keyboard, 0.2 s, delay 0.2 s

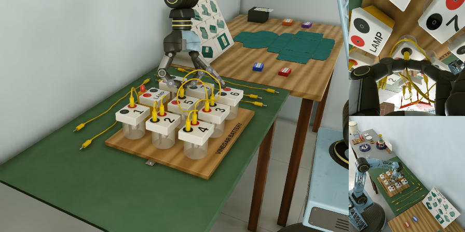R 24 463 993, 1 97 -24, 100 0 7, 1, tips 0 -14 157, 30 122 159, 0 10 159, -30 123 159. Base. Camera 598, 0 50 87, 100 0 0

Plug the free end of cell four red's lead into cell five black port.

> f3 x1 index 0 -1 1 middle 0 -1 0 ring 0 -5 3
